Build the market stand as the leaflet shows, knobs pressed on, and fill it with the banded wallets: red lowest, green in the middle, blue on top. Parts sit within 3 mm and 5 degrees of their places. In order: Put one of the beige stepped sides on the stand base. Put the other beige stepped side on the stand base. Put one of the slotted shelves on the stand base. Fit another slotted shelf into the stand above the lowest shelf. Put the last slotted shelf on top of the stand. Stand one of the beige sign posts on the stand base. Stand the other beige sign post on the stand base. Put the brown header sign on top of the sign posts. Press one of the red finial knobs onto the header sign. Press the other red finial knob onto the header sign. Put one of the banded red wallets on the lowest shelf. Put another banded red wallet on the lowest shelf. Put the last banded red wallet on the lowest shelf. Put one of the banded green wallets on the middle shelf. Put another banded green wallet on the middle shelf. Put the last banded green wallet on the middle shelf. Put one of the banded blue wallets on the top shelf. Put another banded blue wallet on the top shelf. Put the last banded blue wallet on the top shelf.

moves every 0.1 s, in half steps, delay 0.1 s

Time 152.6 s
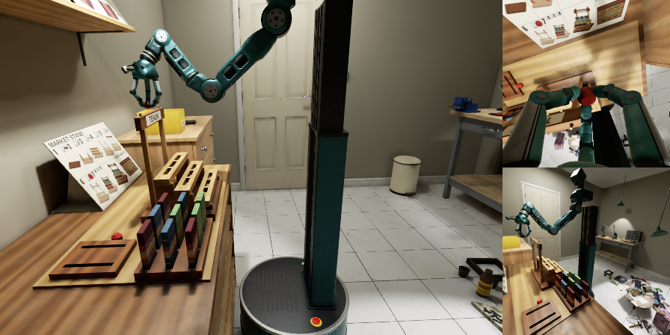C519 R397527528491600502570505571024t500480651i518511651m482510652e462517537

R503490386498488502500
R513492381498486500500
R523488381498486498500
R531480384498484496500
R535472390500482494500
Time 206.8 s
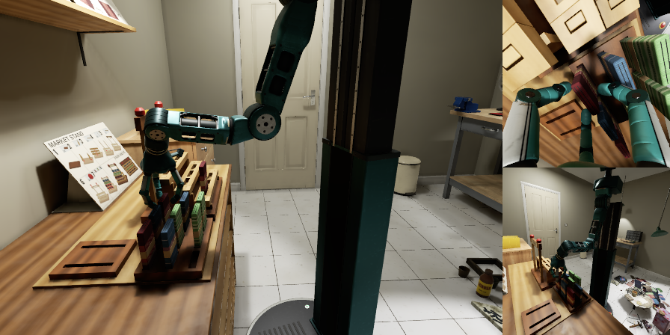C519 R433588438499600499552500414050t500465652i526515652m470517652e507533438

Rt500511500i494496501m508495500
Ri491495499
Ri490494498m508495500
Rt500503500i489494497
Ri490494497
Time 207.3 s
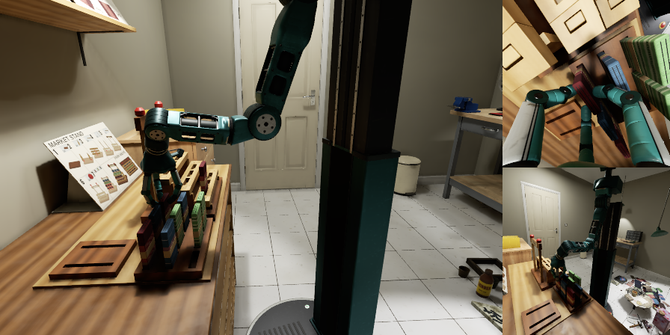C519 R433588438499600499552500414029t500476652i516510651m478513652e507533438

Ri490494496
Rt500502500i489493495m502499500
Rt500503499m504498500
Rt500504499m505497499
Rt500504498m506497498
Rt500505497m506496497
Rt500505497
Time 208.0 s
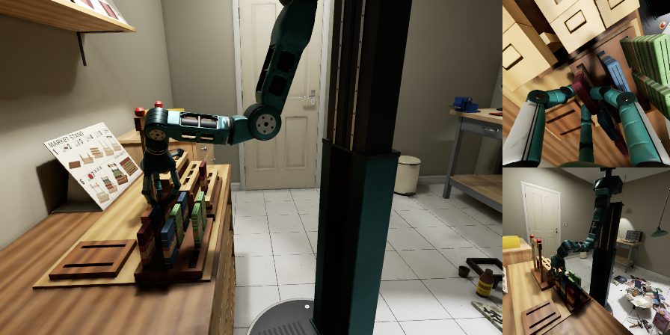C519 R433588438499600499552500414026t500476653i513508651m479512653e507533438

R500496500
R500478500
R500454500
R502432501
R506418502499500502500
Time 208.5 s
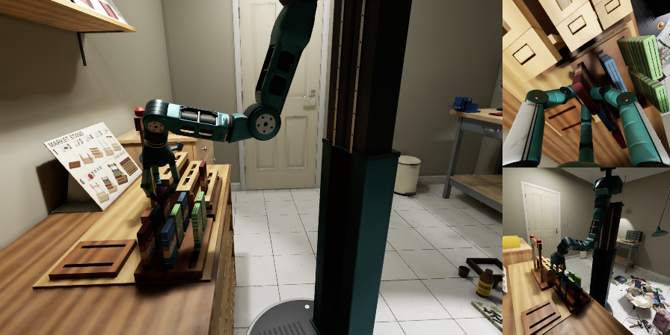C519 R433582438499600499552500414025t500477652i513508651m479512653e507533438

R516406509497500503500
R530400516496502505500
R544406529495504507500
R555420540494506509500
R569442549494506510500
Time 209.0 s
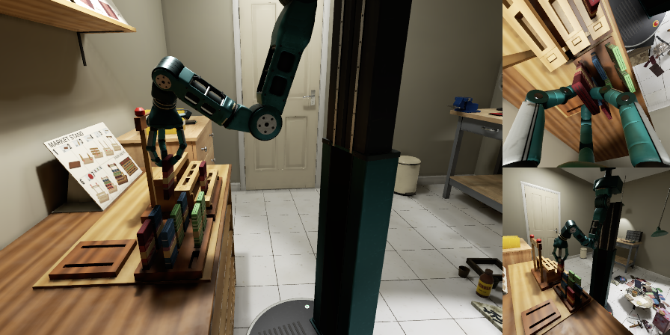C519 R441557442493600496550500413025t500477652i513508651m479512653e508533439

R575462554493506512500
R578484548493502506500
R575504539493496497500
R568520530490488487500
R556528527489482480500
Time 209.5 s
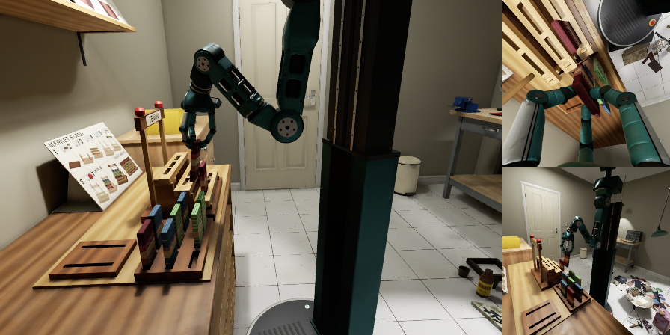C519 R460551454489599488549495413025t500477652i513508651m479512653e524537444

R538530535492480482500
R522526548499484487500
R510516567507492494500
R504508586513498501500
R502504602519504506500
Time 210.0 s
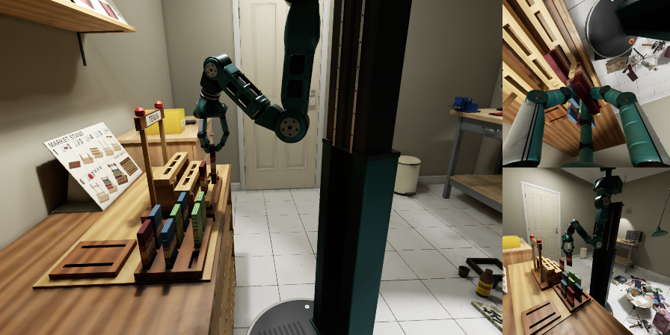C519 R468557467502599486559487420025t500477652i513508651m479512653e529537446

R500500612523508507500
R496494617523508507500
R492492615520508508500
R485494608516508509500
R476498598509506510500
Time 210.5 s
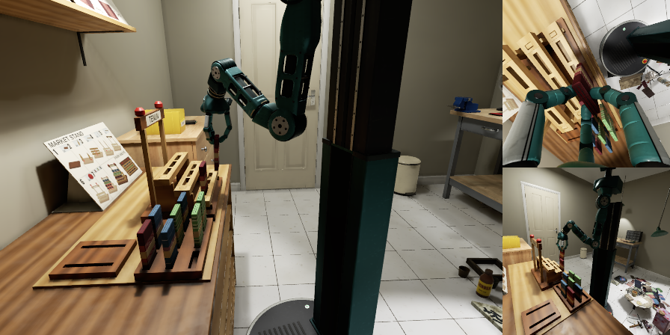C519 R467557497495600503554505416025t500477652i513508651m479512653e526537449

R469508578504504512500
R468520558500502511500
R475534535499500508500
R483542517498500506500
R491542505
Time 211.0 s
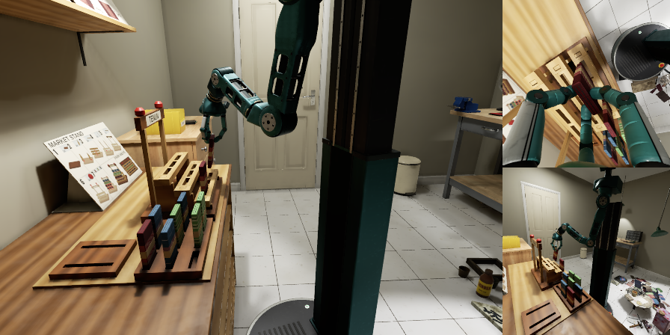C519 R460562514487599503552509415025t500477652i513508651m479512653e520535456

R497532501
R500518500
hold
hold
hold
hold
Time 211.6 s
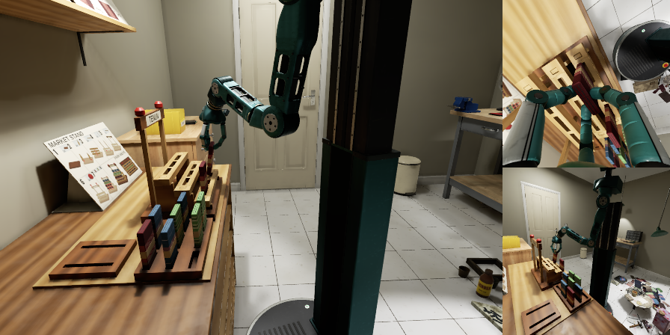C519 R460568515487599503552510415025t500477652i513508651m479512653e521536455

R499498497497498497500
R499502497495496496500
R498506499
R500510500498500499500
R500512500
R502512501
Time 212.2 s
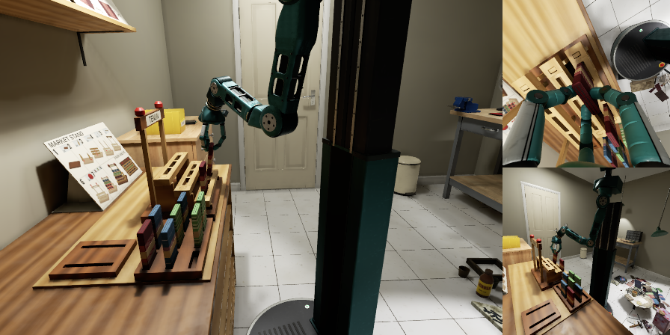C519 R459569514489599500553507416025t500477652i513508651m479512653e520535456

R503510499
R504506495
R505502493
R499502497500500496500
R493502501497500492500
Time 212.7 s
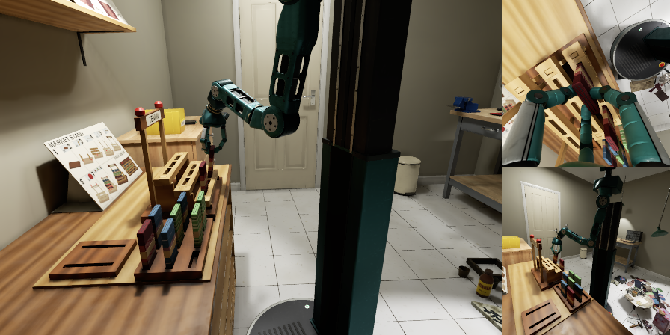C519 R460571513489599500553506416025t500477652i513508651m480512653e521536455

R488504502497500490500
R488506502497500490500
R490506504497500490500
R490504504497500490500
R490504503499500493500
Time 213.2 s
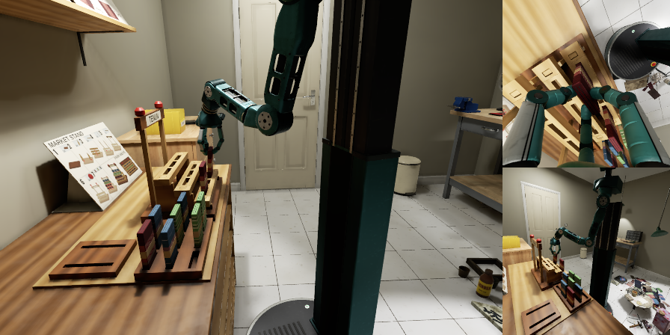C519 R458573514497600498553500415025t500477651i513508652m480512653e517534458

R492506503499500493500
R492506503499500493500
R496508500
R498512499
R500512500
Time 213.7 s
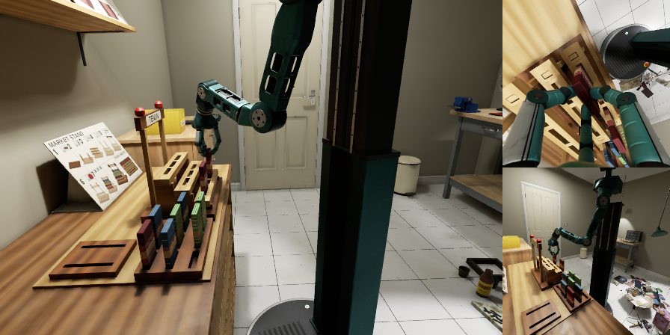C519 R456574515503600496553495416025t500477652i513508652m480512653e513533461

hold
hold
hold
Rt500489500i506503500m492505500
Rt500488499i506504499m493504498
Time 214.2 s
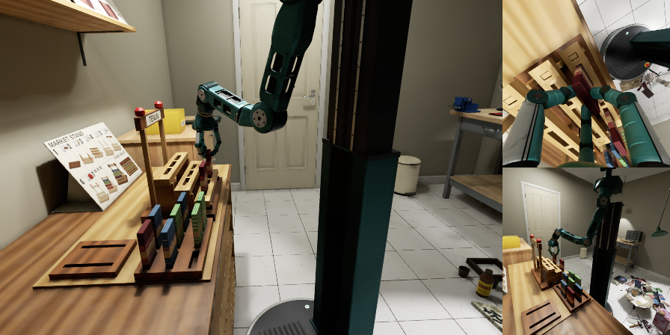C519 R456576515503600497553496416025t500477651i513508651m480512653e513533461

Rt500488499i506504499
Rt500494500i507504499m491505499
Rt500499501i508504501m495503501
Rt500501502i505503502m498501502
hold
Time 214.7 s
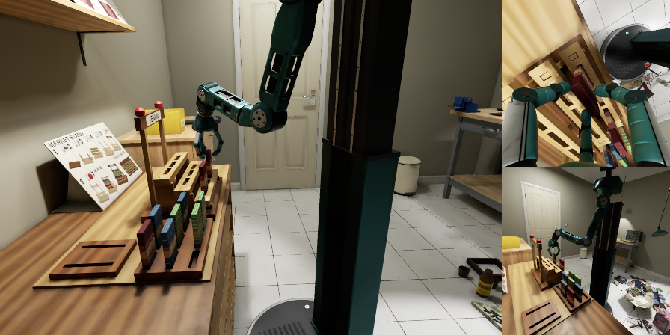C519 R456576515503600497553496416049t500463651i523513650m469518651e513533461

hold
hold
hold
R500480500
R499460497
R495456491
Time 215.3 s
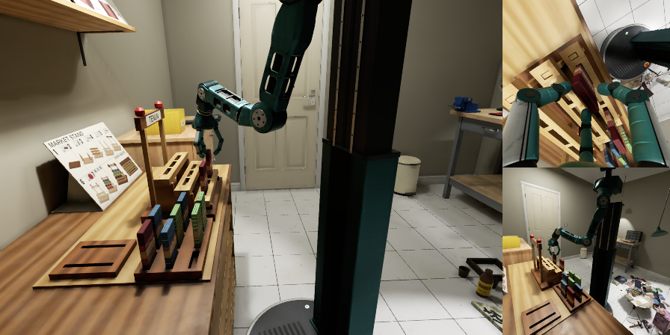C519 R456573515503600497553496415050t500465653i525515652m470517653e513533461

R493464480
R486474460
R482482439501500498500
R477490417
R472494403501500498500
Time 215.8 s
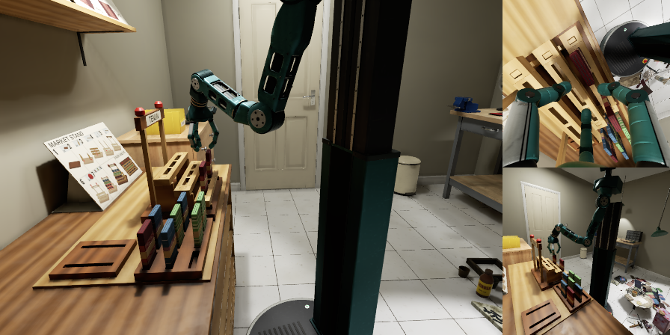C519 R452565504503600498553496415050t500465653i525515652m470517653e511533459

R472500394
R472504387
R473506386500502500500
R473508386
R475512386
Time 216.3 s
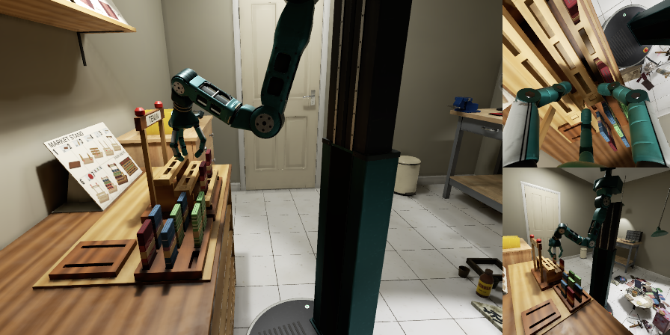C519 R445566475504600499553497415050t500465653i525515652m470517653e511534450

R475516386497500501500
R477520385
R480522384500502500500
R484522386
R485522386499502502500
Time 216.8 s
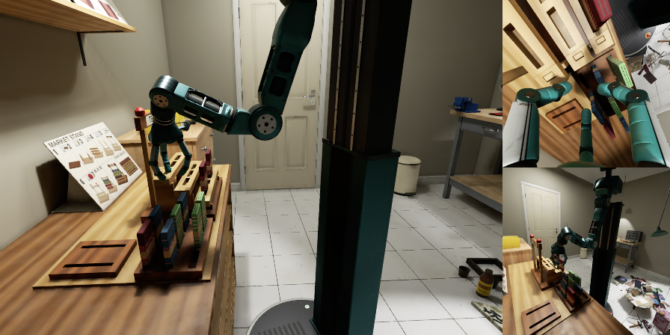C519 R439571444503600500552498414050t500465653i525515652m470517653e508534441

R486520384
R488516385501500503500
R489510388
R489508392499500504500
R493508405
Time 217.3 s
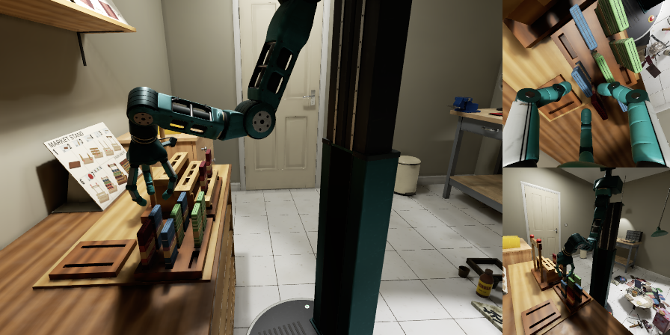C519 R435575413501600501551500414050t500465653i525515652m470517653e502530429

R497510421
R497516443497500501500
R498524462
R501536481
R500542494
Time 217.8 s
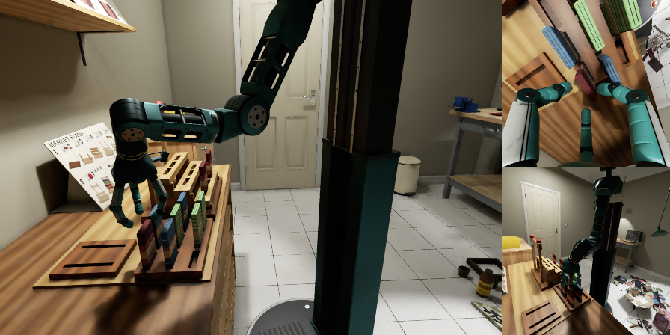C519 R434580396500600500551500414050t500465653i525515652m470517653e497526420

R500540500
R499532502
R499518502
R500506500
hold
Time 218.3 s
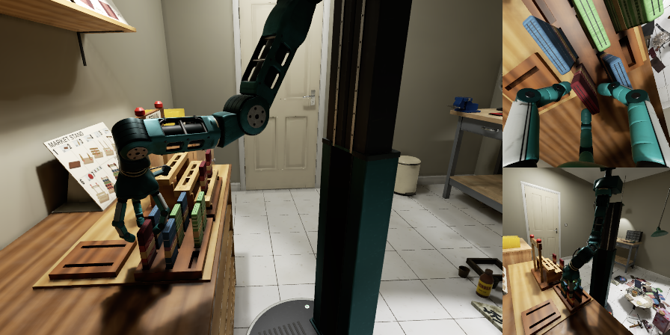C519 R434588396500600500551500414050t500465653i525515652m470517653e497525420

hold
Rt500512500i494496502m509495500
Ri491495499
Ri489494498m508495500
Ri488493496
Ri489494496
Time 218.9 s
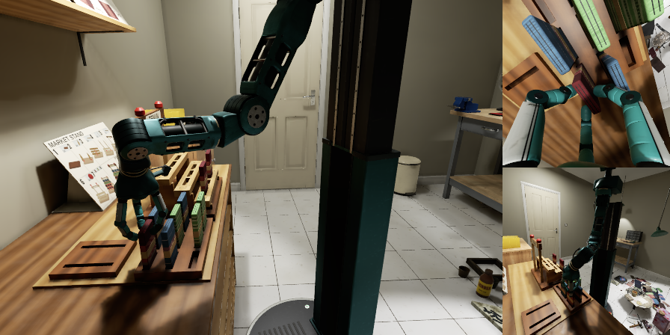C519 R434588396500600500551500414030t500476653i517510652m478513653e497526420

Ri488493495m501499499
Ri487493493m502499498
Rt500502499m503498498
Rm505497498
Rt500503498m506497498
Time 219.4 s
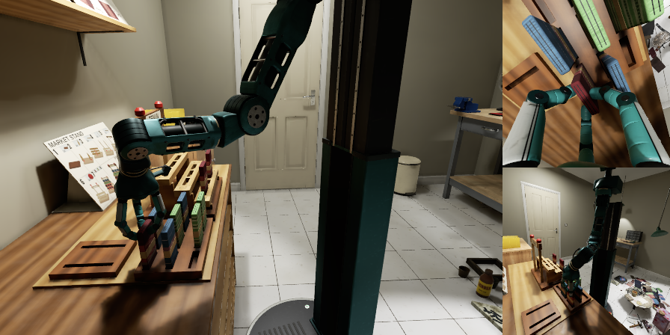C519 R434588396500600500551500414026t500476653i513507651m478512652e497526420

Rm507496498
hold
R500496500
R500476500
R500454500
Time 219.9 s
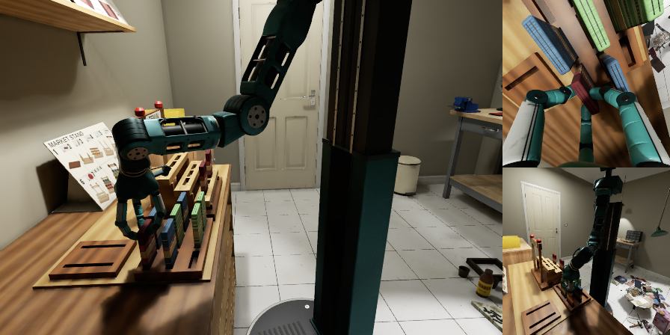C519 R434588396500600500551500414025t500476652i513507651m479512653e497526420

R496432499494498504500
R493418497488494508500
R487418506481490514500
R484426519475488518500
R487434544480490518500
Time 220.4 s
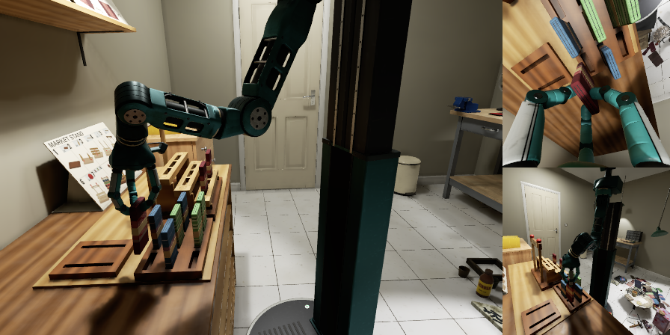C519 R433570396493599491555496416025t500476652i513507651m479512653e499527422

R493442566485492516500
R502450587492496514500
R510456603497498512500
R516462610503500510500
R519464613504502506500
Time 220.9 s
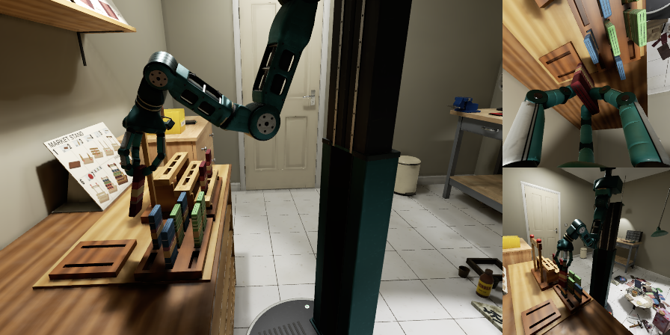C519 R431555415480596478561495421025t500476652i513507651m479512653e506532434

R520466616507504505500
R518466617509506506500
R509464616510506508500
R501464615511506511500
R495466614513504512500
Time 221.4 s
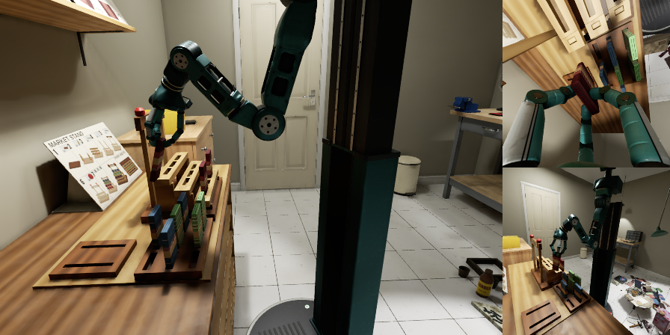C519 R436545446473595484558503419025t500476652i513507651m479512653e511534443

R494470616513504512500
R502482613512506507500
R512498604512506503500
R527516593508504497500
R543532580506504491500
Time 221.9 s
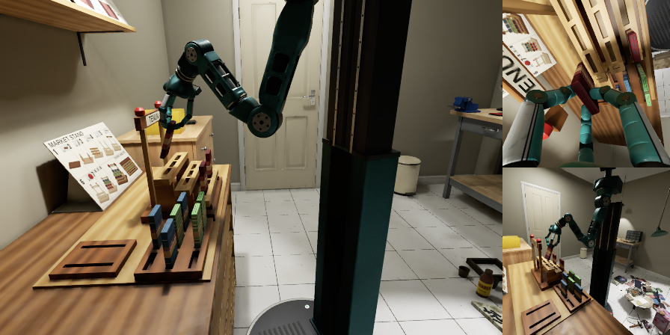C519 R436539477466594495554515417025t500476652i513507651m479512653e510534451

R561550568502504484500
R573564555499504480500
R572568540497504480500
R563568525497502481500
R549564513497502486500
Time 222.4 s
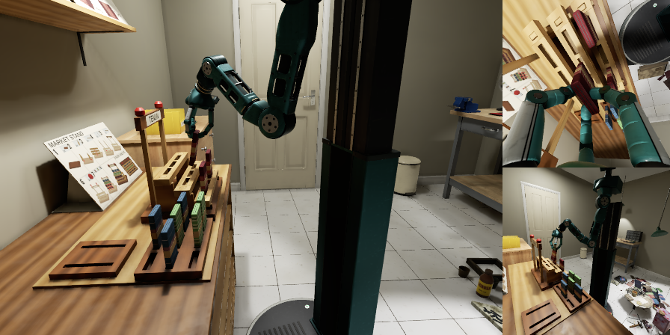C519 R452553494479598496553508416025t500476652i513507651m479512653e520536452

R533556505499502493500
R514544502500500496500
R504534500
R500520500
hold
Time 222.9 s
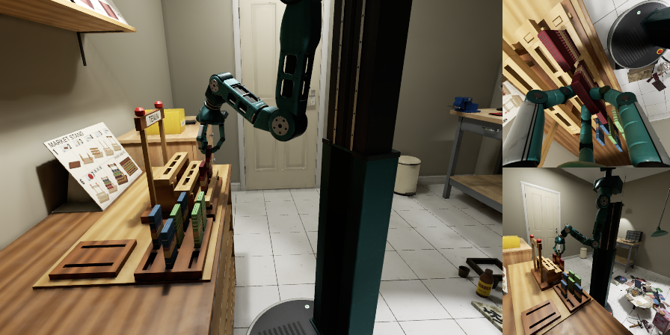C519 R460567496487599494553502415025t500476652i513507651m479512653e526537449

hold
hold
R501498498499500502500
R499498497497498501500
R499502497497498501500
R500508500
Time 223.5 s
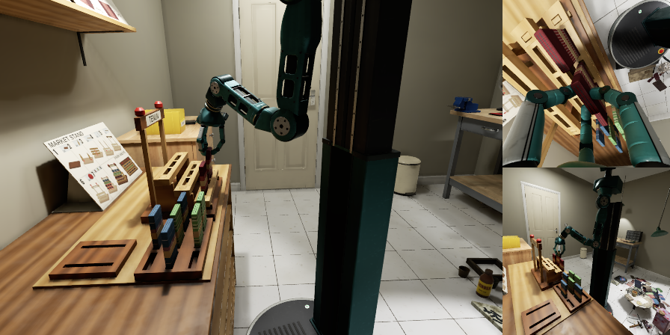C519 R460568495486599494553502416025t500476652i513507651m479512653e527537449

R500512500
R501512498
R501510498
R502508501
R505506504
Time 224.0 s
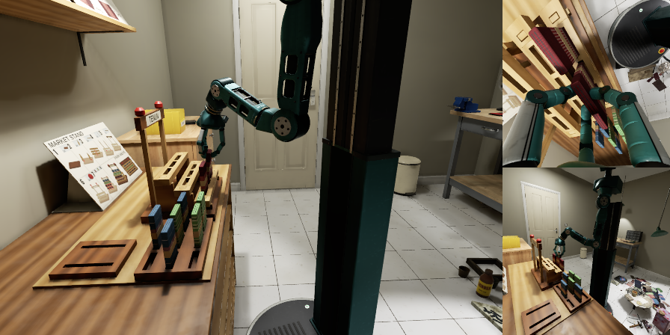C519 R460571495486599493554502416025t500476652i513507651m479512653e528537448

R506502507
R500502504501500496500
R494504500503500493500
R489506496504500491500
R489506496504500491500
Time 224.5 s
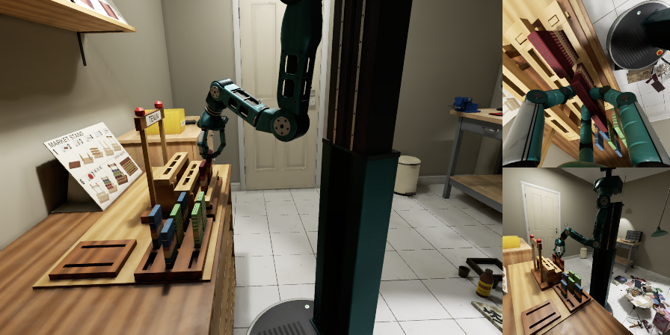C519 R460571496488599494554501416025t500476652i513507651m479512653e527537448

R488508497504500491500
R490510498502500490500
R491506496501500492500
R491506496503500493500
R491506494502500494500
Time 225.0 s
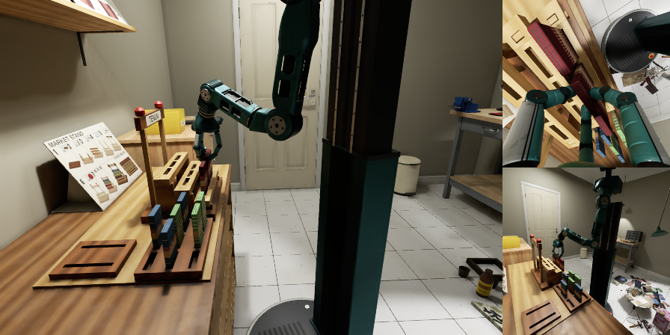C519 R458573495497600496554499416025t500476652i513507651m479512653e523536450

R495508496501500496500
R498510499
R500512500
hold
R502504501
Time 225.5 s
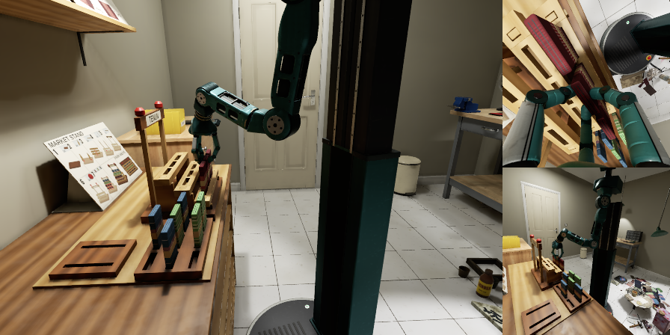C519 R457576494500600498554498416025t500476652i513507651m479512653e522536450

hold
hold
Rt500491500i502501499m492505500
Rt500488499i506504499m492504499
Rt500488499i506504499
Rt500492500i506504499m491505500
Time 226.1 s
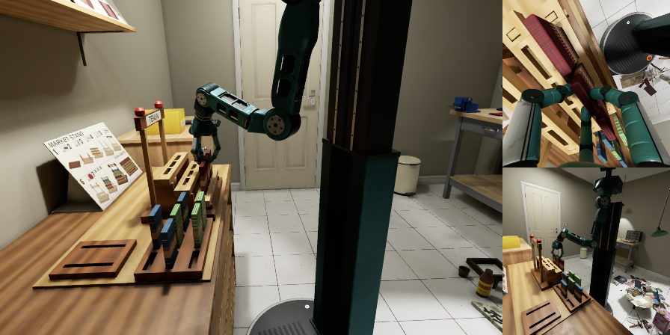C519 R457576494500600498554498416035t500469651i515508650m475515652e522536450

Rt500499501i510506501m496502500
Rt500502501i507504502
Rt500503501i504502503m501499501
hold
hold
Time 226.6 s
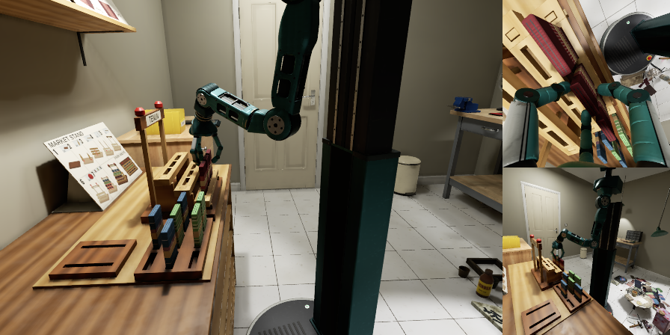C519 R457576494500600498554498416051t500465652i526515652m469518652e522536450

hold
hold
R500480500
R501462498
R499458491
R497466480
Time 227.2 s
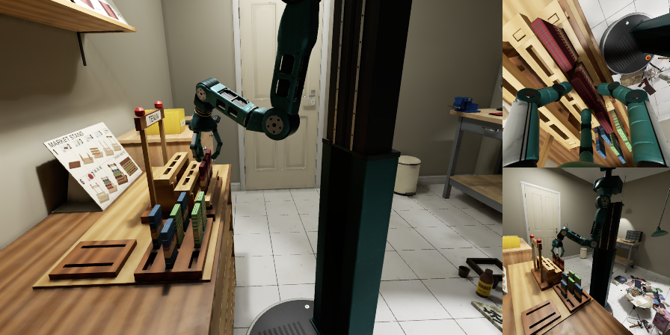C519 R457571494499600498554498416050t500465652i525515652m470518653e521536451

R497476460
R498484441
R497488421
R497488406
R499492396
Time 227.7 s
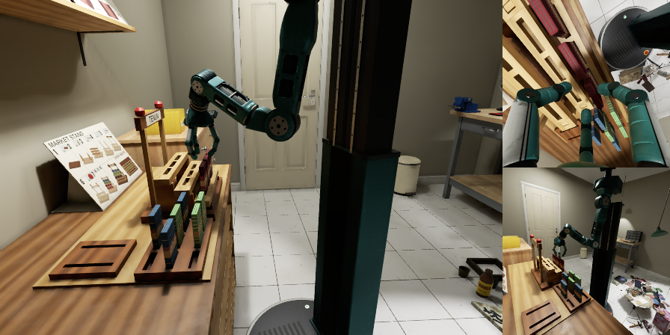C519 R456565479500600498554499416050t500465652i525515652m470518653e522536448

R503500391500500500500
R510516390501500498500
R515532394
R517542405499500497500
R517546421499502497500
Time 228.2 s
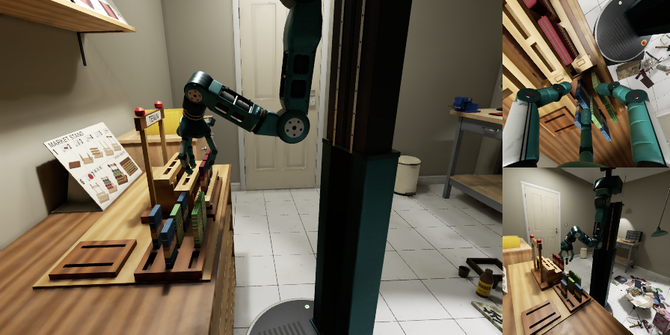C519 R458569450500600500554500416050t500465652i525515652m470518653e527537444

R513548441499502497500
R509548461
R504550480
R501552492
R501544498
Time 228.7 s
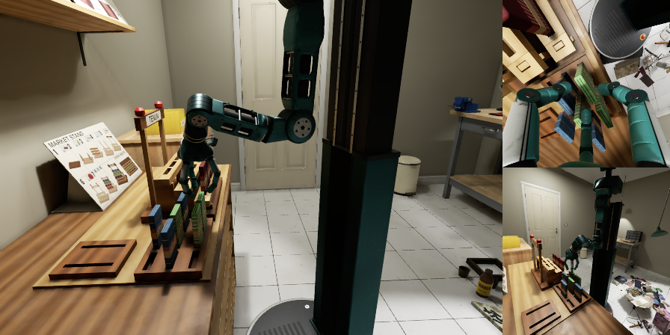C519 R461582439502600500553499415050t500465652i525515652m470518653e530537444

R500532500
R500516500
R500506500
hold
hold
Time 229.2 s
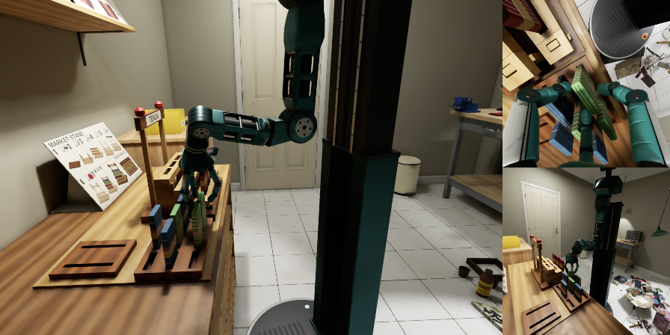C519 R461588438502600500553499415050t500465652i525515652m470518653e532537444

Rt500510500i492496500m508495499
Rt500511500i490494498m509495500
Ri489494498m508495500
Ri489494497
Ri490494496
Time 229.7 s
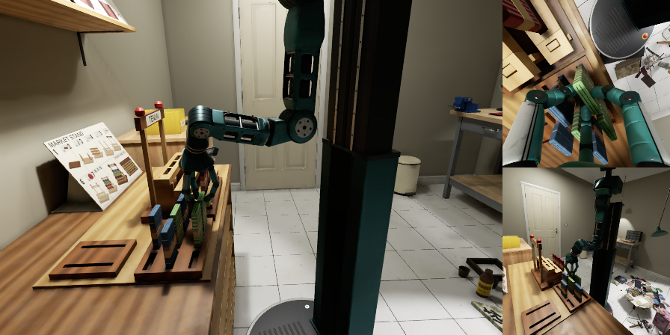C519 R461588438502600500553499415029t500476652i515509651m478513653e532537444

Rt500502500i489494495m502499499
Rt500503500i489494495m504498499
Rt500504500m505497498
Rt500505499m506496497
Rt500505498m507496497
Rt500505497m508495496
hold
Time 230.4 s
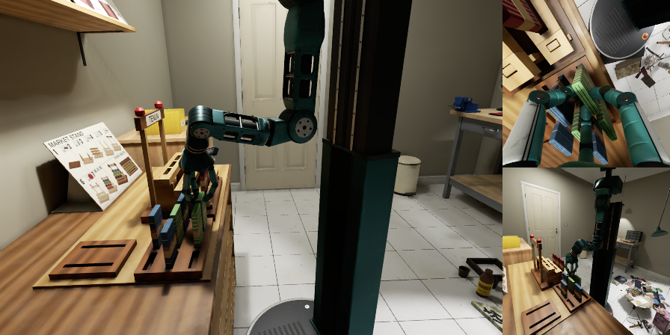C519 R461588438501600500553499415025t500476653i513508651m479512653e532537444

R500496500
R500478500
R499456502
R499440508499500502500
R497430518499498504500
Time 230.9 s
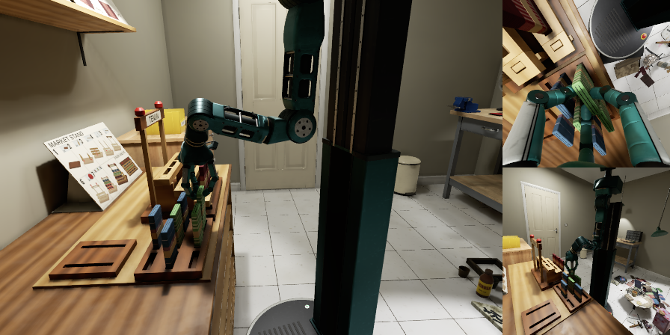C519 R461582439501600499553499415025t500477652i513508651m480512652e531537444

R496418531497498507500
R494410543496498509500
R488414545494498509500
R481426546494498509500
R470444548494498509500
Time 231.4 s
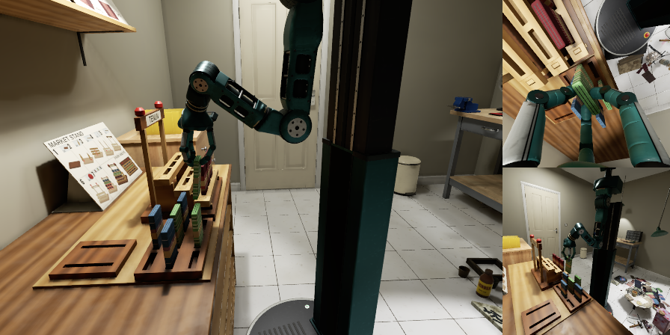C519 R459560448494600495555499416025t500477652i513508651m480512652e528537444

R459462553496498509500
R452478565499500508500
R454488576501502507500
R467494577503504503500
R481500570502504501500
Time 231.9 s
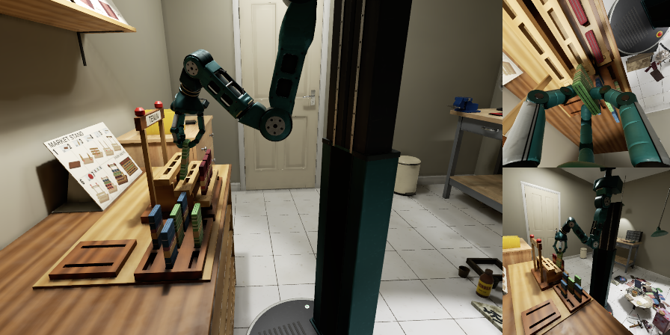C519 R447552465487599493555501416025t500477652i513508651m480512652e517536446

R491510550502504501500
R496518531
R500526515
R500526504
R500518500
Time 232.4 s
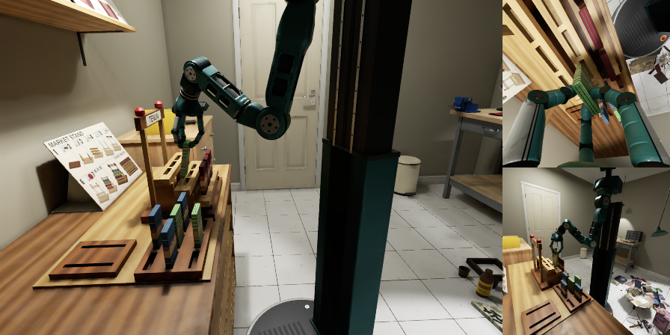C519 R446557475487599494553502415025t500477652i513508651m480512652e516535449

R501506498
hold
hold
R500498500501500498500
R500498500502500494500
R498498499501500492500
